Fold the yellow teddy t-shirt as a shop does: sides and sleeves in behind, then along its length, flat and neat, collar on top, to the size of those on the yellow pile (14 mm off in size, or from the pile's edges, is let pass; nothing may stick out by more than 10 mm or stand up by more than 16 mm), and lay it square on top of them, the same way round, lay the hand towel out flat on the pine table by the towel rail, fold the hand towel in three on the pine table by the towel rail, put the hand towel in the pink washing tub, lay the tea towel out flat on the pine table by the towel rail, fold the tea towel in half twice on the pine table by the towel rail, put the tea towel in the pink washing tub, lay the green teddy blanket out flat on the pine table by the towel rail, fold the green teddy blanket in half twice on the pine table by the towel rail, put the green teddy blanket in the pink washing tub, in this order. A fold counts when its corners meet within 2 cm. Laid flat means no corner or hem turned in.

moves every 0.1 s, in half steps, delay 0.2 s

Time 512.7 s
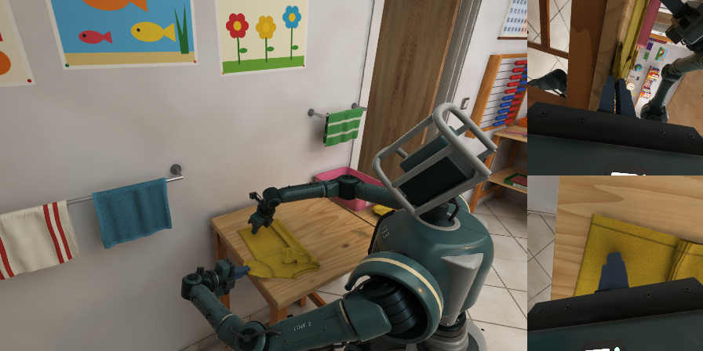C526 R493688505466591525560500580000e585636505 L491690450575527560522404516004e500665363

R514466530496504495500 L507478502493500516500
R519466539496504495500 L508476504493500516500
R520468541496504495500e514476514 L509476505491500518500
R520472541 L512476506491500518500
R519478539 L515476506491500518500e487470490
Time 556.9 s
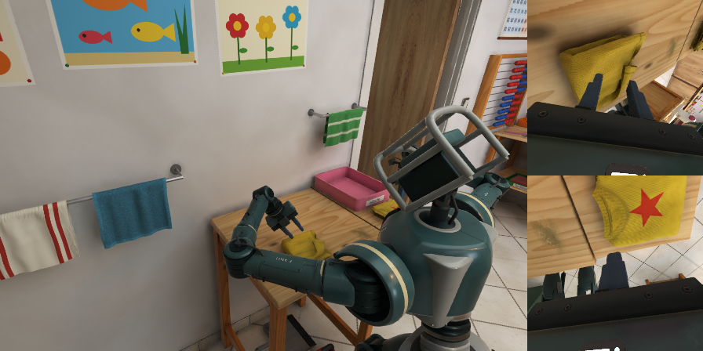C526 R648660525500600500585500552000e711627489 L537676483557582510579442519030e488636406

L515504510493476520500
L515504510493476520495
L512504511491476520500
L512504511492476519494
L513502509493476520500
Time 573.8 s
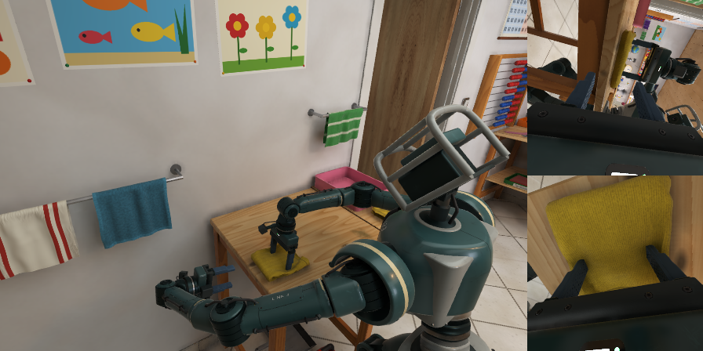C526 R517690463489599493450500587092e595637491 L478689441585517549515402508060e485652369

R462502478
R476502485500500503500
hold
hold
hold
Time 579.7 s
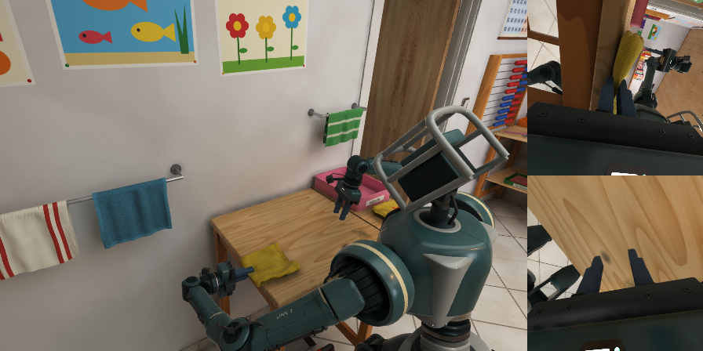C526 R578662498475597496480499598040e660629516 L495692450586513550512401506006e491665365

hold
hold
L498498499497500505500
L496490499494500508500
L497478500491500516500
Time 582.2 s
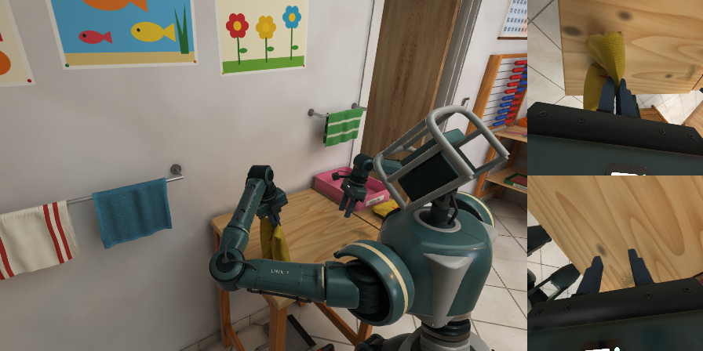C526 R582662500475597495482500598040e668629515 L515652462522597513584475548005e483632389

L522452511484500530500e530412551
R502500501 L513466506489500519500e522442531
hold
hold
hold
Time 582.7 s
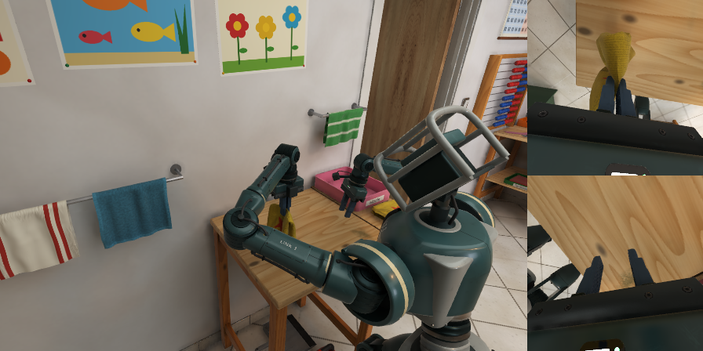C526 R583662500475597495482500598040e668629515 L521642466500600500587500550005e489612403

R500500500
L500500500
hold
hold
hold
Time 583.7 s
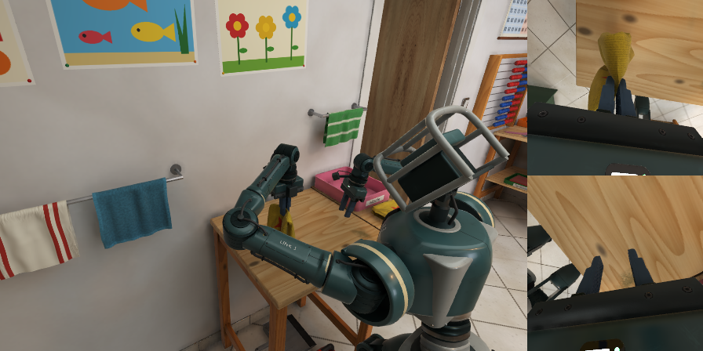C526 R582662500475597495482500598040e668629515 L521642465500600500587500550005e489612403

hold
hold
hold
hold
hold
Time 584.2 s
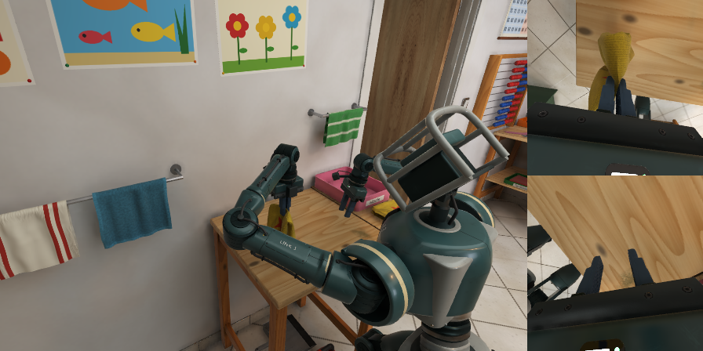C526 R582662500475597495482500598040e668629515 L521642465500600500587500550005e489612403

hold
B500495500
B499487499
L502500501499500502500 B499479498
B499473497
B499470497
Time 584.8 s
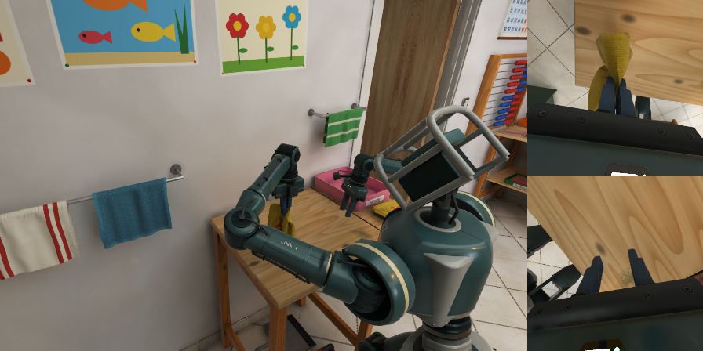C526 R584662501475597495482500598040e670629516 L522643467501600501587499550005e490612404

B499470498
B499473498
B499479498
B499487499
hold
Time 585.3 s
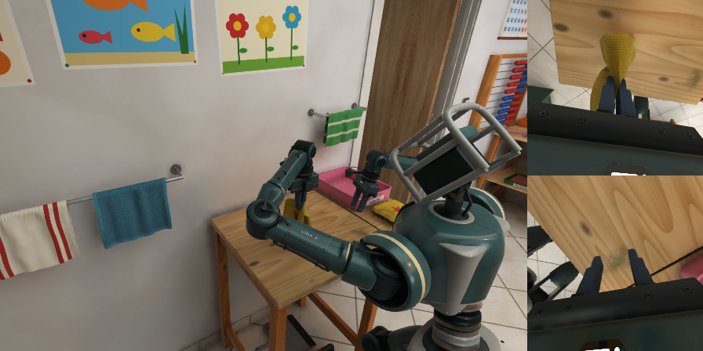C526 R598662510475597496483500599040e684629524 L536643476500600500587500549005e503612414

L498500499
B500500500
B500498499
B500496499
B500495500
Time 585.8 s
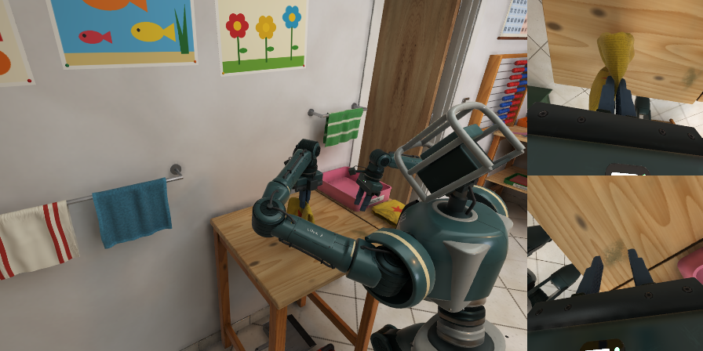C526 R601662511475597496484500599040e687629526 L539643478500600500587500549005e506612415

B500494500
B500494499
B499493499
B499493500
B500492500
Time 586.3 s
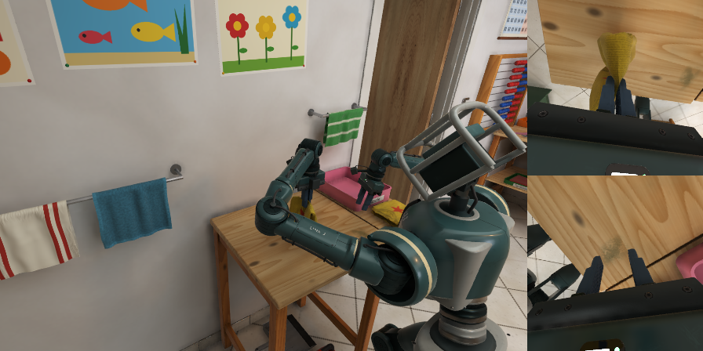C526 R604662513475597496484500599040e689629527 L542643479500600500587500548005e508612417

B500491499
B500490499
B499490499
B499490499
B499490499
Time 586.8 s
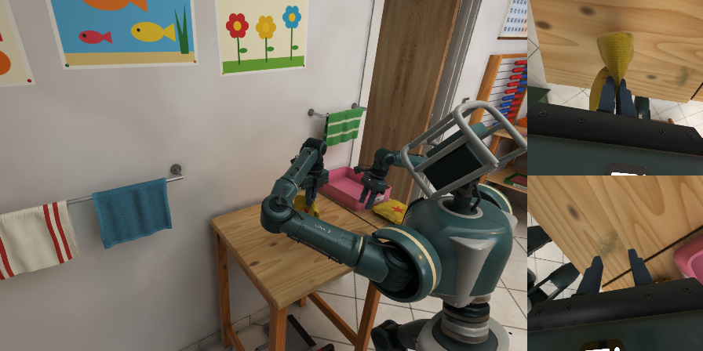C526 R608662516475597496484500599040e693629529 L546643482500600500588500548005e512612420

B500490499
B500489499
B500489499
B499489499
B499489499
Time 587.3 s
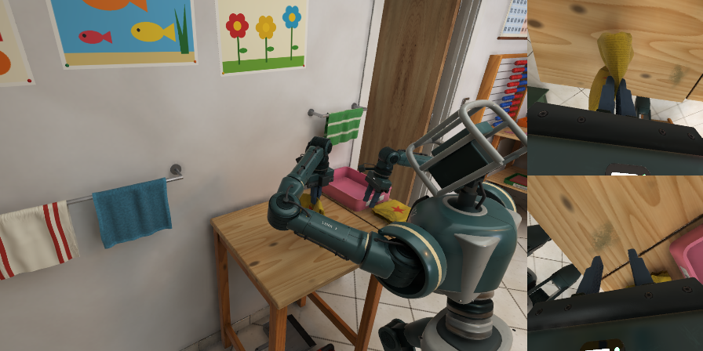C526 R613662519475597496484500599040e699629532 L551643485500600500588500548005e517612423

B500490499
B500490499
B500490499
B499490499
B499491499
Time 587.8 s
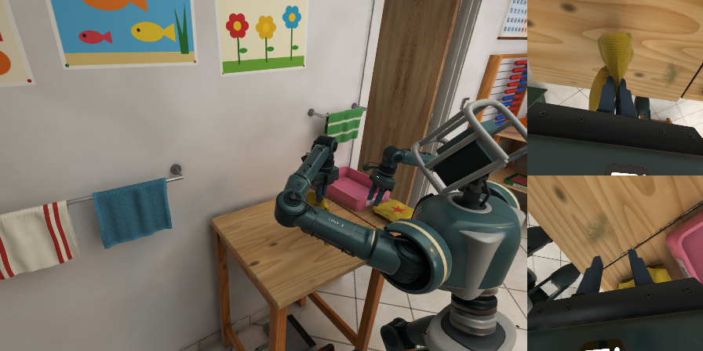C526 R619662522475597496485500599040e705629535 L556643489500600500588500548005e523612427

B500492500
B500492500
B500493499
B500494499
B500494500
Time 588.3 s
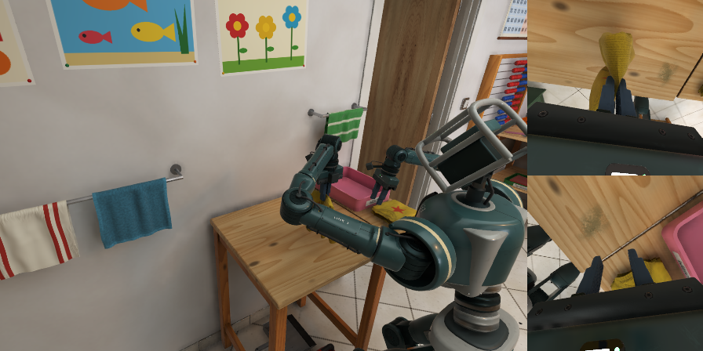C526 R622662524475597496485500599040e708629537 L560643491500600500588500547005e526612430

B499495500
B499496500
B500497499
hold
hold
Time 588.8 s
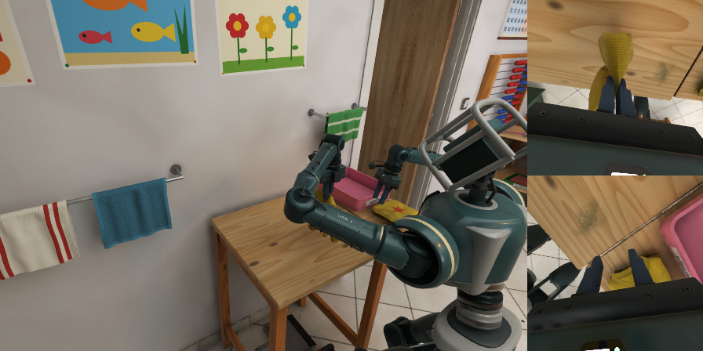C526 R625662526475597496485500599040e711629538 L563642493500600500588500547005e529612431

hold
hold
hold
hold
hold
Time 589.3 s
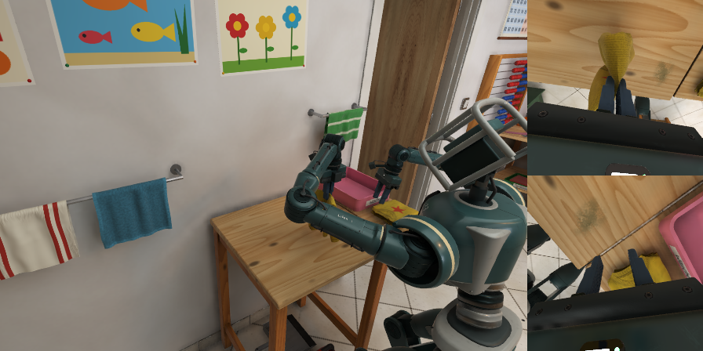C526 R626662526475597496485500599040e711629539 L563643493500600500588500547005e529612432

hold
hold
hold
hold
hold
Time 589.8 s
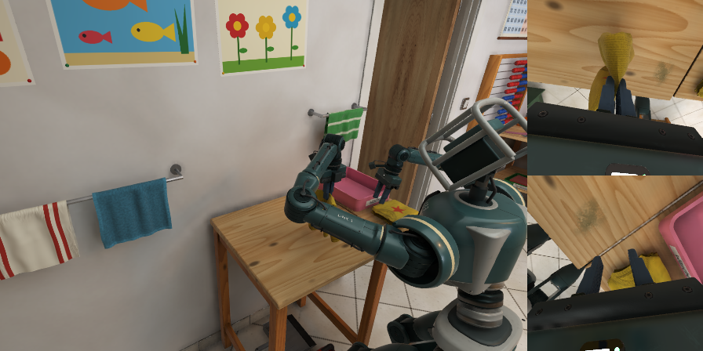C526 R626662526475597496485500599040e711629539 L563643493500600500588500547005e529612432

hold
hold
hold
hold
hold
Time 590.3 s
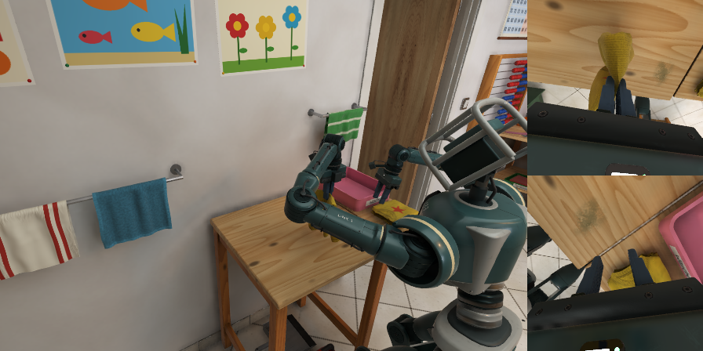C526 R626662526475597496485500599040e711629539 L563643493500600500588500547005e529612432

hold
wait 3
L496500502 B499499500
L491500503 B497497500
L485500504 B494495500
L479500506 B491494499
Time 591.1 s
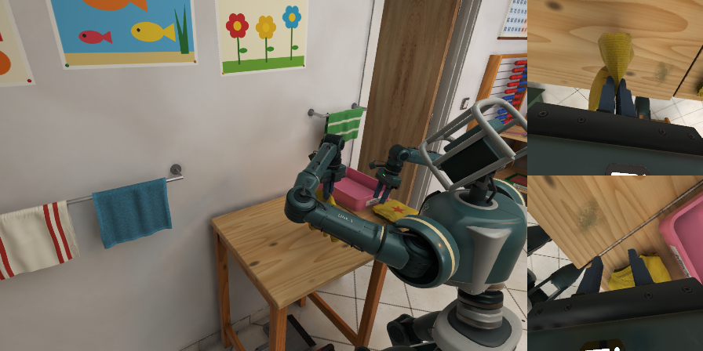C526 R626662526475597496485500599040e712629539 L563643494500600500588500547005e529612432

L475500505 B490492499
L472500506 B489491499
L473500508 B489491500
L473500508 B489492500
L474498507 B490492500
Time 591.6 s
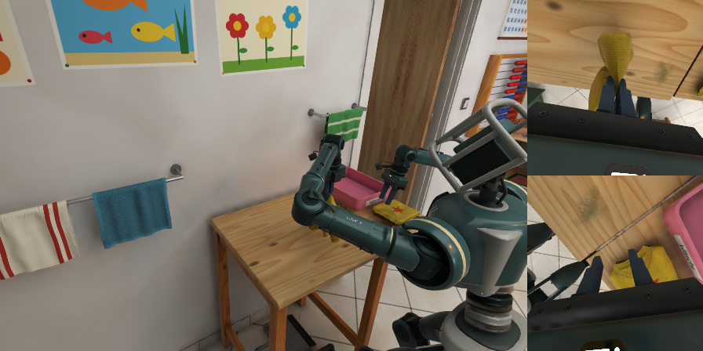C526 R632662524475597496486500599040e717629537 L563643493500600500588500547005e534613429

L477500506 B491493499
L482500505 B493494499
L489500502 B495496500
L494500501
L497500501
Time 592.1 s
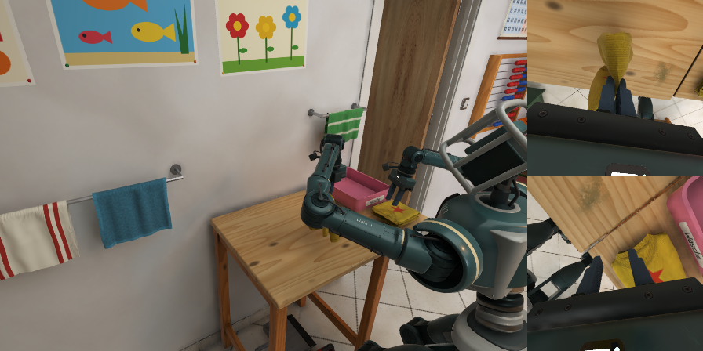C526 R638662522474597496486500599040e724629534 L563643493500600500588500547005e540613427

L494500498 B500498499
L491500496 B500496499
L490498493 B499493499
L486500493 B499492500
L482500491500498500500 B498490500
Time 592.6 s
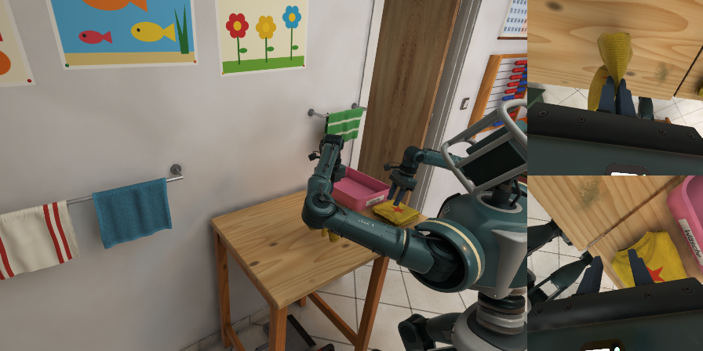C526 R640662523475597496486500599040e725629535 L563643493500600500588500547005e541613427

L479500489 B498488499
L477498487 B498487499
L476498489 B498486499
L471500486 B498485499
L472500484 B498485499
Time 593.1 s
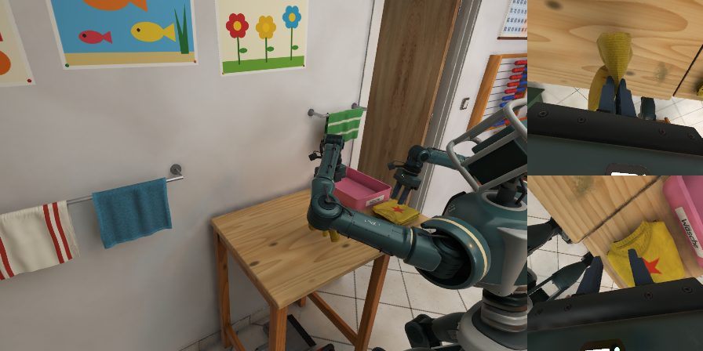C526 R646662525474597496486500599040e731629537 L563642493500600500588500547005e545614426

L471500486 B498485499
L469500485 B498484499
L469500485 B498484499
L471500486499498502500 B498484499
L474500485e496496481 B498485499
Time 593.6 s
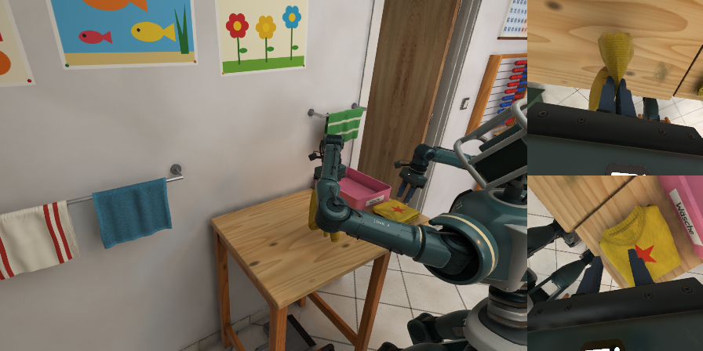C526 R653662529475597496486500599040e739629540 L563643493500600500588500547005e550615425

L474500485 B498486499
L477498488 B498488499
L479500489 B499489499
L480500490 B499490499
L484500492 B499491499
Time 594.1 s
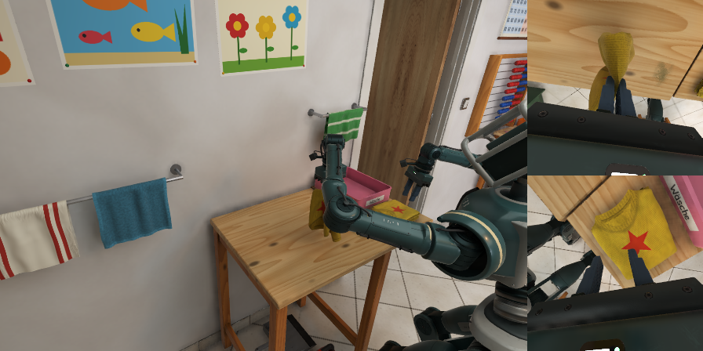C526 R661662532474597496487500599040e746629543 L564642493500600500588500547005e556615424

L489500495 B499493499
L492500497 B499496500
B500498500
L497500498
hold
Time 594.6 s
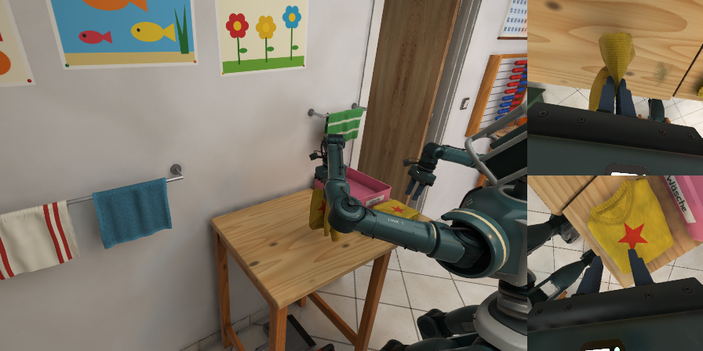C526 R664662534474597497487500599040e750629545 L564643494500600500588500547005e560615425

hold
hold
hold
hold
hold
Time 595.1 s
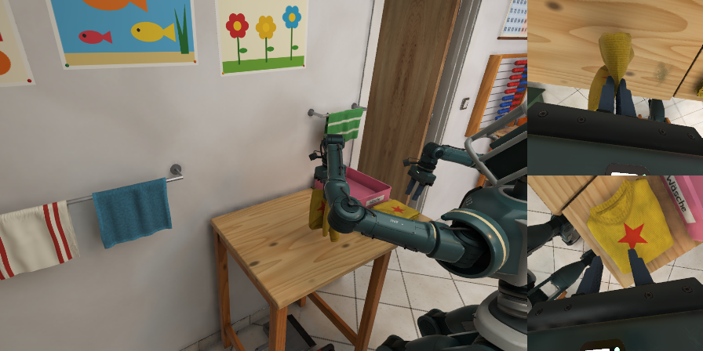C526 R664662534474597497487500599040e750629545 L563643494500600500588500547005e560615425

hold
B500497500
B499493500
B499488499
B499483499
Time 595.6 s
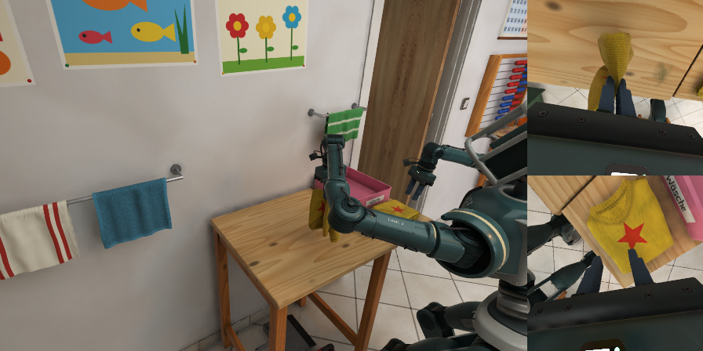C526 R665662534475597497487500599040e751629545 L564643494500600500588500547005e560615425

B498479499
B498475499
B497472498
B497469498
B497466498
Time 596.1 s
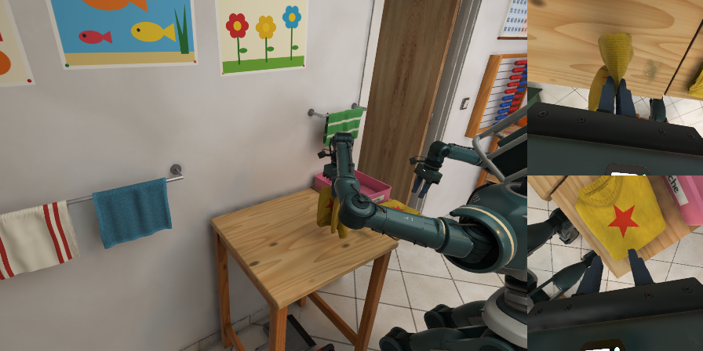C526 R675662539475597497487500599040e760629550 L574643499500600500588500547005e569615430

B497464498
B497463498
B497463498
B497463498
B496463497
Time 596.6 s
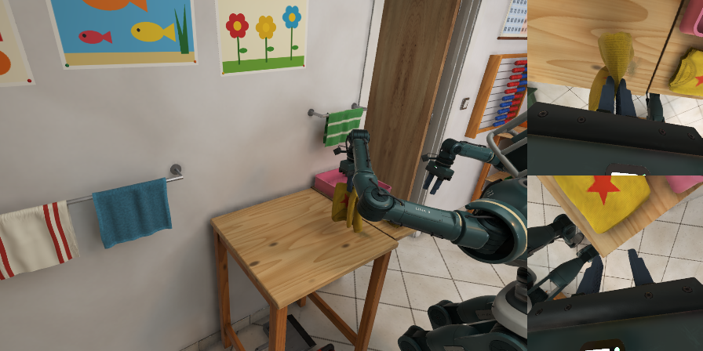C526 R693662548474597497488500599040e777629557 L591643509500600500589500546005e585615439

B496464498
B497466498
B498468498
B498471498
B497475499
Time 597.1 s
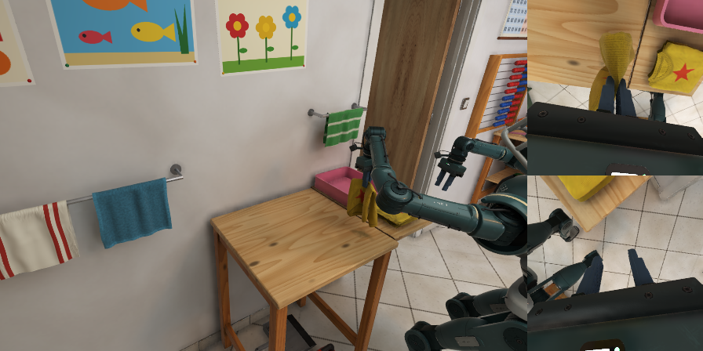C526 R711662557474597497489500599040e796629566 L609642519500600500589500545005e603615449

B498479499
B498483499
B499487499
B499492499
B500496500
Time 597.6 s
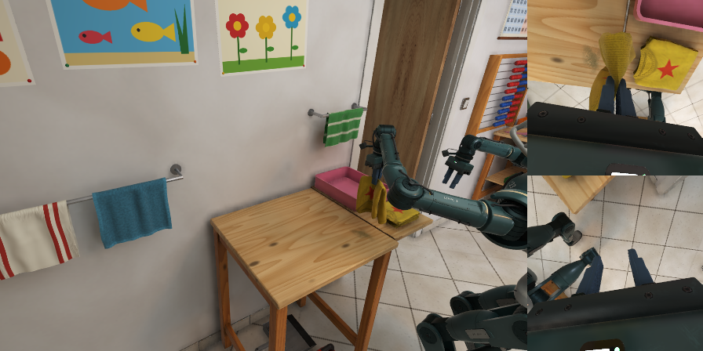C526 R722662563474597497490500599040e808629571 L620643525500600500589500545005e614615456

hold
hold
hold
hold
hold
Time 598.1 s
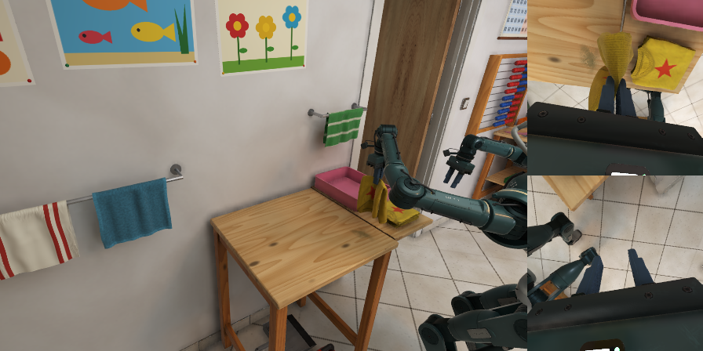C526 R724662563474597497490500599040e810629572 L622643525500600500589500545005e616615457

hold
hold
hold
hold
hold
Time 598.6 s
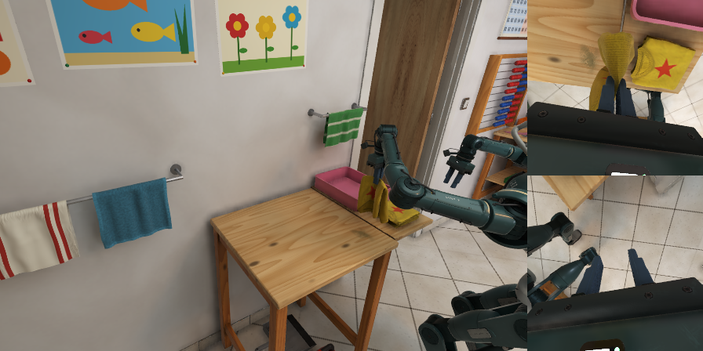C526 R724662563474597497490500599040e810629572 L622643525500600500589500545005e616615457

hold
hold
hold
hold
R520498502 L504520498500498500500e497500489
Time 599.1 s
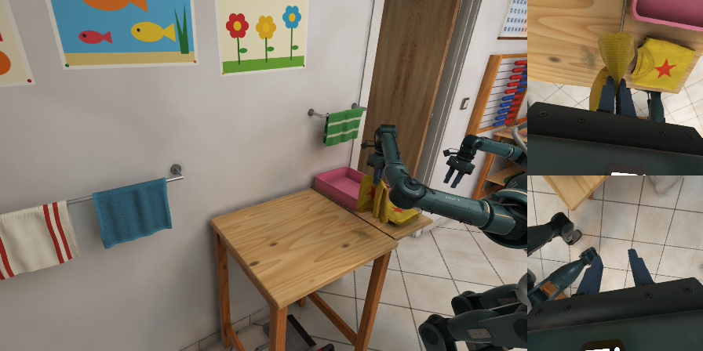C526 R724662563474597497490500599040e810629572 L622643525500600500589500545005e616615457

R538498507 L507540492500496500500e495502481
R547498507 L508548491500496500500e494512480
R544498508 L510544495500496500500e495514485
R544496508 L523530505498498503500
R544496508 L537512516495500509500
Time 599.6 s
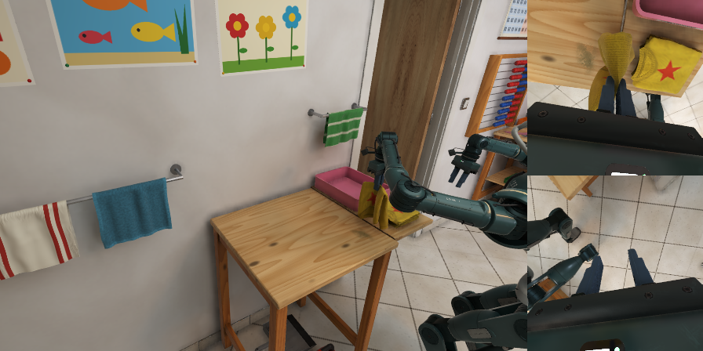C526 R731661565474597497490500599040e817629570 L623651524500600500588500547005e615616454

R547498507 L545502522496500511500
R547498507 L545502522496500511500e514480539
R544496508 L543502521493500512500e518466539
R544496508 L543500521491500515500e524460545
R544498508498500499500 L543500521491500515500e528460547
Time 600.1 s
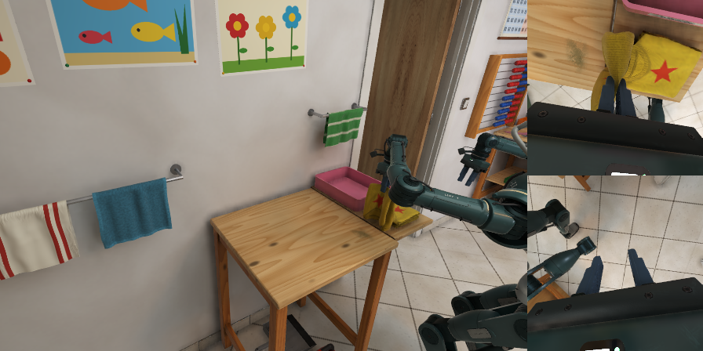C526 R745660567474597498490499599040e831629563 L634654529490599495587511547005e618613462

R544498508 L543502521492500516500e533460550
R545498506 L539508521490500520500e537462551
R545498506 L536516517488500523500e543464556
R544496508 L536520517487500525500e549466558
R541496506 L532520517488500523500e551470554
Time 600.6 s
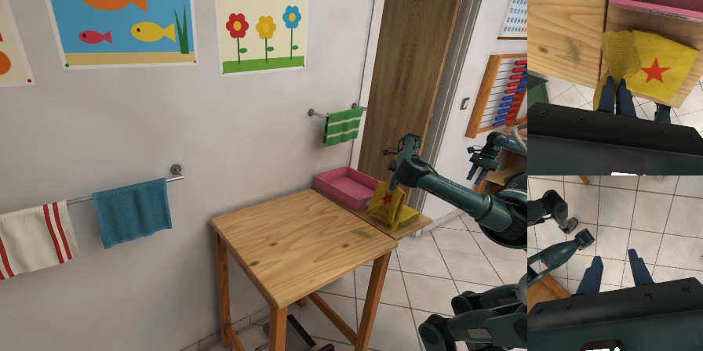C526 R756660569475597497490500599040e839628556 L644655534475596487584528546005e625605473

R526498504 L520512510492500514500e533482534
hold
R500500500 L498500499
hold
R502502501499500502500
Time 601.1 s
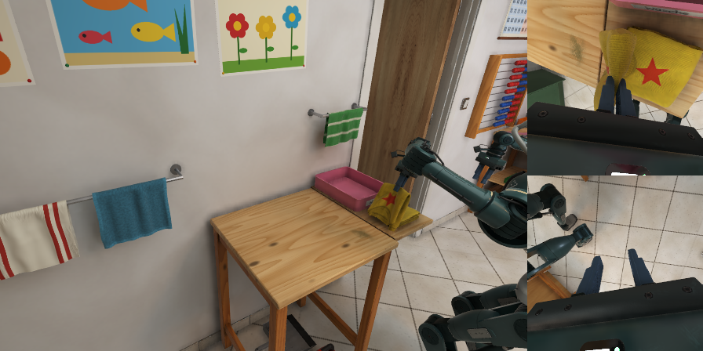C526 R762659570475597498490500599040e845627550 L650658537463591480580542543005e635599483

R500500500
hold
hold
hold
hold
hold
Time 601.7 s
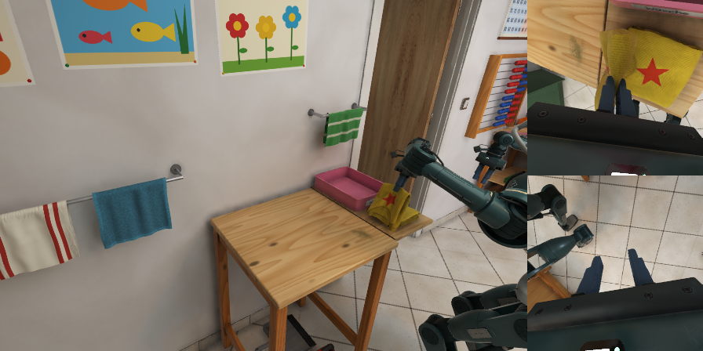C526 R763659570474597497490500599040e846627550 L650658537463591480580542543005e634599483

L514512508496500511500e528490526
L527522517489500522500e556486550
L534524521486500527500e566496561
L532524517487500525500e563508559
L528528515488500523500e564506553
L527530514489500522500e567504547
